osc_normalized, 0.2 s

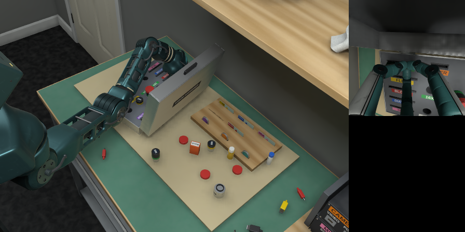R 702 256 929, 25 -8 -96, -94 22 -26, 0, tips 0 -8 152, 6 4 152, -8 5 152. Base. Camera 92 -593 1900, 38 55 -75, 83 -55 1

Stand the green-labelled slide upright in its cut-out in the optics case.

[0.010, -0.001, -0.019, 0.000, 0.000, 0.000, 1.00, 0.000, 0.000, 0.000, 0.000, 0.000, 0.000, 0.000, 0.000, 0.000, 0.000, 0.000, 0.000]
